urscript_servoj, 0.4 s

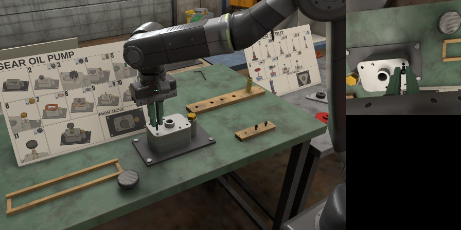R joints -44 32 72 0 76 -132, 481 317 960, 0 -1 -100, 6 100 -1, 9. Torso joints 352. Camera -122 593 1401, 74 -40 -54, -49 -87 -3
servoj([-0.7706, 0.5644, 1.2596, -0.0064, 1.3279, -2.3107])
rq_move(235)
set_torso([0.352])

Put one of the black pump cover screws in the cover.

servoj([-0.7710, 0.5712, 1.2785, -0.0064, 1.3024, -2.3099])
rq_move(254)
